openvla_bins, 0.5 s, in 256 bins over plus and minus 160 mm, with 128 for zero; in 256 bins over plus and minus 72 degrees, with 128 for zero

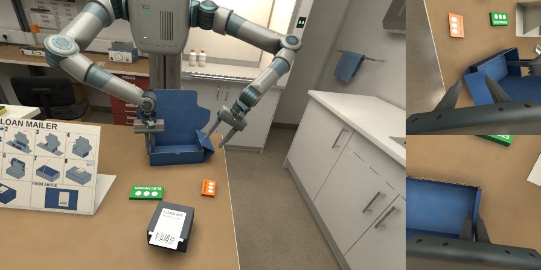R -252 81 938, -9 85 52, -98 3 -22, 9. L 50 29 905, -55 71 44, -84 -47 -28, 70. Base. Camera 1388, 9 -85 -52

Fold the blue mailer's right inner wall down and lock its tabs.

128 130 133 127 141 136 13 128 128 128 128 128 128 139 128 128 128
